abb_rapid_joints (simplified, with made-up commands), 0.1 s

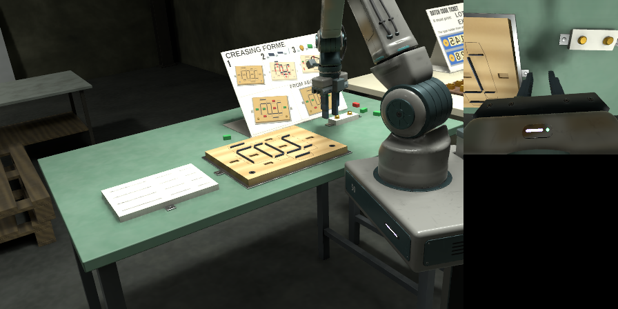R joints 60 27 -31 117 21 41 -42, 93 -437 71, 0 -1 -100, -89 -45 0, 32. Torso joints 519. Base. Camera 554 857 517, -10 -92 -38, -98 15 -10
MoveAbsJ [60.1,26.6,-31.1,117.4,20.9,40.9,-41.5], v10, fine, tool0;
g_MoveTo 31.8;
Set_torso [518.7];
Set_base [0.0,0.0,0.0];

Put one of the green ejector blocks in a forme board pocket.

MoveAbsJ [67.8,29.5,-30.1,112.4,21.5,43.2,-49.3], v400, fine, tool0;
